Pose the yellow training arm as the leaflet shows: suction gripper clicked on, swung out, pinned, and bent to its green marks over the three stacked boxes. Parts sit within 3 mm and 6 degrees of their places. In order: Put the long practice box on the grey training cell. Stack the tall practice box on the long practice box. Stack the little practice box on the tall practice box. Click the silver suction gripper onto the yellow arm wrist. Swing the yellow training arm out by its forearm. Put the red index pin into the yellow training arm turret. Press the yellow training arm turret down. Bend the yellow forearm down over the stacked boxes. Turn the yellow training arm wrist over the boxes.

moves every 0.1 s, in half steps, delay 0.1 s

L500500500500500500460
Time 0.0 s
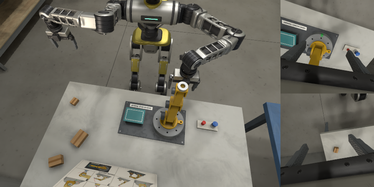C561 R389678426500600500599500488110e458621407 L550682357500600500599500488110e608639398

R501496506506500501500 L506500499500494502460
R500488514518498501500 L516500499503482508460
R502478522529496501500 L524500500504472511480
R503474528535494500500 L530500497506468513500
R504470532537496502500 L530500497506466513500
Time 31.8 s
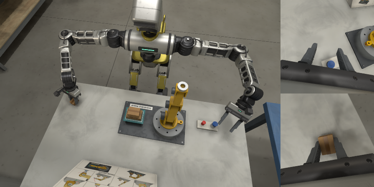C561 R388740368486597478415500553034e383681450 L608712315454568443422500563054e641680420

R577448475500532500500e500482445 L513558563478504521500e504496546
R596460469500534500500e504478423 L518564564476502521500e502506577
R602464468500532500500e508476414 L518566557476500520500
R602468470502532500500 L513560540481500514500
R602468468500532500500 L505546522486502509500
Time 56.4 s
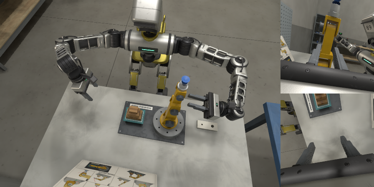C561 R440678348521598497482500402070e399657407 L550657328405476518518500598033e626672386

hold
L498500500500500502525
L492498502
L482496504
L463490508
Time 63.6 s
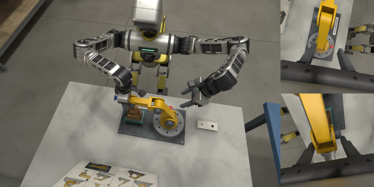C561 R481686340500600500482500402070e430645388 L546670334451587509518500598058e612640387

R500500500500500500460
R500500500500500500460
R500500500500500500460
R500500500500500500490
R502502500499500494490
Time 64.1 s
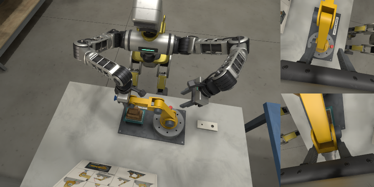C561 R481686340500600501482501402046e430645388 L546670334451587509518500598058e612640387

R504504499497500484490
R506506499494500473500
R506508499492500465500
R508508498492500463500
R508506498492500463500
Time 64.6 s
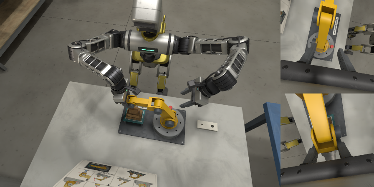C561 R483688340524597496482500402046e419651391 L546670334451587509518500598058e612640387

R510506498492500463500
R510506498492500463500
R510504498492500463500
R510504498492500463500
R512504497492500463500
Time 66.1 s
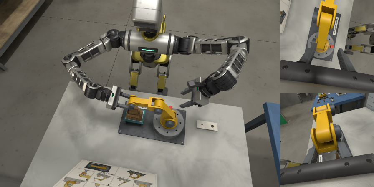C561 R491690338595526483482500402046e397689405 L546670333451587509518500598058e612640387

R510496498492502463500
R510496498492502465500 L500500500
R508496498494502471500
R504496499496502480500
R502498500498502490500
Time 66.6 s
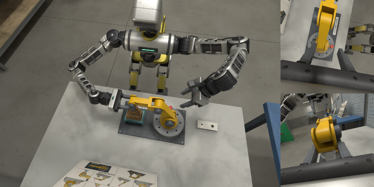C561 R493689338598498482482500402046e399703407 L546670333451587509518500598058e612640387

hold
hold
R500504500
R500508502500500500500
hold
hold
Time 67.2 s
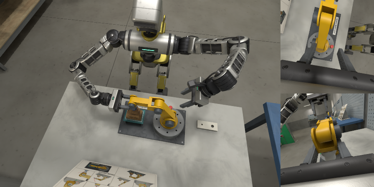C561 R493689338598496482482500402046e399704407 L546670333451587509518500598058e612640387

hold
R500506500500500502524
hold
hold
hold
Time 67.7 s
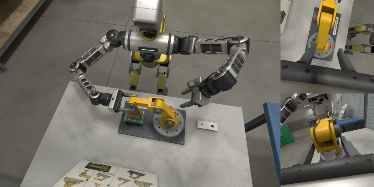C561 R493689338598497482482500402070e399704407 L546670333451587509518500598058e612640387

R497500503
R477502505
R453502510
R428498515e470486543
R412490521
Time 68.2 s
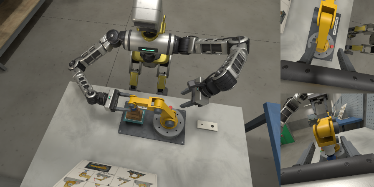C561 R484689340598497482482501402070e395703412 L546670333451587509518500598058e612640387

R407480526
R410472527
R412468529
R414468527
R429474521
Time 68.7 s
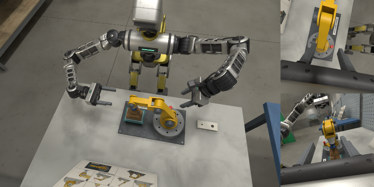C561 R459682347598497481481500402070e388697426 L546670333451587509518500598058e612640387

R448482517
R473492510
hold
hold
hold
hold
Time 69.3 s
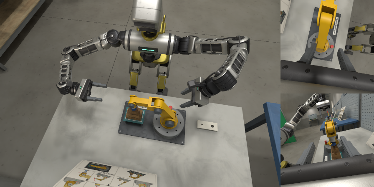C561 R453680349598497482482500402070e387695429 L546670333451587509518500598058e612640387

hold
hold
hold
R500498500
hold
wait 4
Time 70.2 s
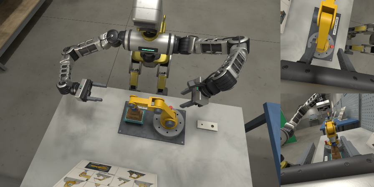C561 R452680349598497482482500402070e387695429 L546670333451587509518500598058e612640387

hold
hold
hold
hold
hold
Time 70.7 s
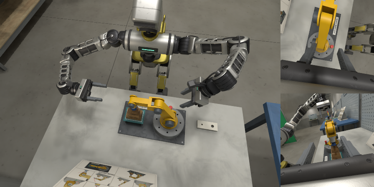C561 R453680349598497482482500402070e387695429 L546670333451587509518500598058e612640387

done
